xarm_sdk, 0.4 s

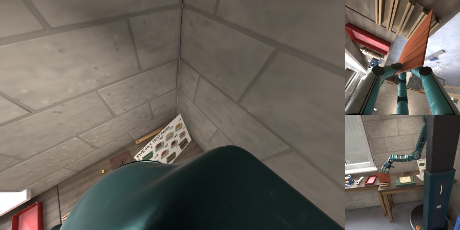R 280 500 199, 5 63 -77, -99 15 6, 0, tips 0 -10 153, 6 3 150, -6 3 151. Base. Camera 83 -46 968, 41 -37 -83, -66 -75 0
arm.set_servo_cartesian([279.8, 500.3, 198.8, 175.5, 39.3, -101.5])
arm.set_gripper_position(0)
arm.move_thumb(0.0, -9.5, 152.7)
arm.move_index(5.8, 3.3, 150.5)
arm.move_middle(-5.6, 3.2, 151.4)
base.move(0.0, 0.0, 0.0)

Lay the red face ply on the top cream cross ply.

arm.set_servo_cartesian([268.8, 414.2, 221.9, 155.9, 24.1, -117.9])
arm.set_gripper_position(159)
arm.move_thumb(0.0, 18.1, 135.1)
arm.move_index(-20.2, -11.6, 128.5)
arm.move_middle(22.4, -12.8, 127.4)
